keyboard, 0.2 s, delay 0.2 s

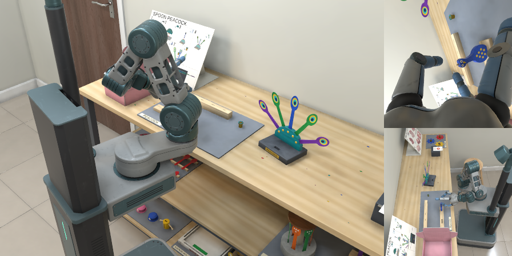R -40 796 1438, 76 47 45, -65 47 60, 40, tips 0 -29 157, 124 0 138, 0 29 157, -124 0 138. Base. Camera 973, 0 56 83, 100 1 0

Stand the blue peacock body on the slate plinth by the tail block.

-
